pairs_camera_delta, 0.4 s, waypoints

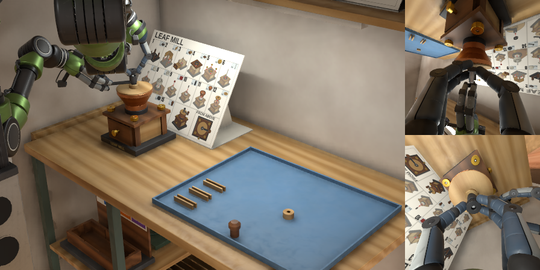R -210 -197 1888, -3 90 43, -95 11 -29, 17, tips 0 -18 144, 12 15 145, -12 18 146. L -290 -157 1901, 83 49 26, -2 -44 90, 5, tips 0 13 145, 12 -7 146, -12 -11 146. Base. Camera 880, -3 -90 -44

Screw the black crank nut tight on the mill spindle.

R: position x=+2 y=-2 z=-1 rotation rx=-0.2 ry=-5.2 rz=-3.7 grip=+7 thumb thumb_x=+0 thumb_y=-4 thumb_z=+0 index index_x=+0 index_y=+5 index_z=+0 middle middle_x=+0 middle_y=+4 middle_z=+0 | L: position x=+0 y=+0 z=+1 rotation rx=-0.3 ry=+0.3 rz=-0.2 grip=-5 thumb thumb_x=+0 thumb_y=-4 thumb_z=-1 index index_x=+0 index_y=+2 index_z=-1 middle middle_x=+0 middle_y=+6 middle_z=-2 | base forward=+0 left=+0 turn_left=+0.0
